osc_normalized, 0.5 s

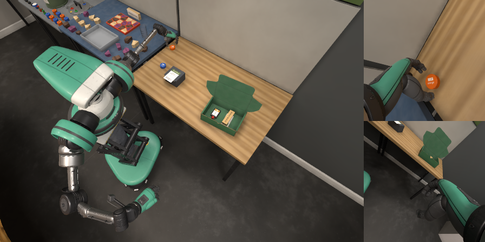R 487 -308 151, 6 14 -99, 34 93 15, 47, tips 15 16 125, 23 78 125, 6 78 125, -10 40 66, -21 39 60. L 106 870 51, -12 10 -99, -70 -72 1, 68, tips 15 -5 125, 23 -88 126, 6 -88 125, -10 -40 66, -21 -39 60. Base. Camera 706 -351 1124, -20 44 -88, 93 35 -4

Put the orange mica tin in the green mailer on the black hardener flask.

[0.000, 0.000, 0.000, 0.000, 0.000, 0.000, 0.02, 0.000, 0.000, 0.000, 0.000, 0.000, 0.000, 0.000, 0.000, 0.000, 0.000, 0.000, 0.000, 0.000, 0.000, 0.000, 0.002, -0.001, -0.091, 0.000, 0.000, 0.000, -0.42, 0.000, 0.000, 0.000, 0.000, 0.000, 0.000, 0.000, 0.000, 0.000, 0.000, 0.000, 0.000, 0.000, 0.000, 0.000, 0.000, 0.000, 0.000]
